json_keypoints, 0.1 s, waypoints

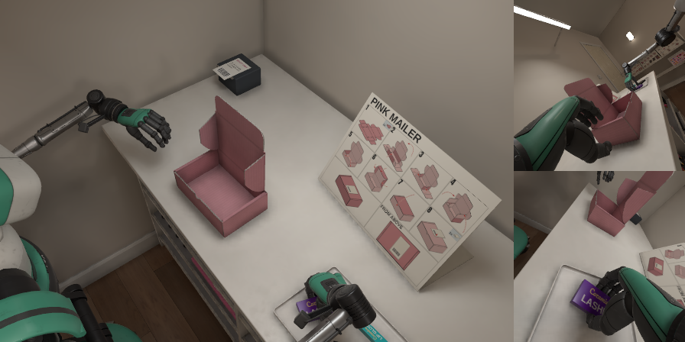R 598 -345 820, -1 -1 -100, 31 95 -1, 46, tips 16 16 124, 21 77 125, 4 78 125, -13 77 122, -27 76 109. L 523 276 907, 29 -63 -72, -31 65 -69, 41, tips 15 -19 125, 21 -75 126, 4 -75 125, -12 -76 122, -28 -78 109. Base. Camera 227 -647 1820, 38 55 -75, 81 -59 -2
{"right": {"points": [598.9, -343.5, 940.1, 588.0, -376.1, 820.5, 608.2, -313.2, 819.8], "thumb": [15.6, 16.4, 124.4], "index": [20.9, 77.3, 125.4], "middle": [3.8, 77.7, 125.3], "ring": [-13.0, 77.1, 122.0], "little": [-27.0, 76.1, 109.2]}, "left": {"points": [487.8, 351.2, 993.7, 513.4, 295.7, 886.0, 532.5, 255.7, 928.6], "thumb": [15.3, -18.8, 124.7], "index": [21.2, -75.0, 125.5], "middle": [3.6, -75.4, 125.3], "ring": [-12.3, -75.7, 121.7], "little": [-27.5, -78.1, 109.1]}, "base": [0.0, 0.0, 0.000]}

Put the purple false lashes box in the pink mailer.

{"right": {"points": [598.9, -343.2, 940.1, 590.6, -368.7, 820.4, 605.8, -319.9, 819.9], "thumb": [15.6, 32.4, 121.4], "index": [20.9, 69.3, 124.4], "middle": [3.8, 72.7, 124.3], "ring": [-12.0, 74.8, 121.0], "little": [-27.0, 74.1, 109.2]}, "left": {"points": [488.3, 350.9, 994.8, 513.5, 295.2, 887.2, 532.1, 255.4, 929.4], "thumb": [15.4, -18.5, 124.7], "index": [21.2, -74.8, 125.5], "middle": [3.7, -75.5, 125.3], "ring": [-12.2, -75.3, 121.7], "little": [-27.6, -78.3, 109.1]}, "base": [-0.5, 0.1, 0.000]}
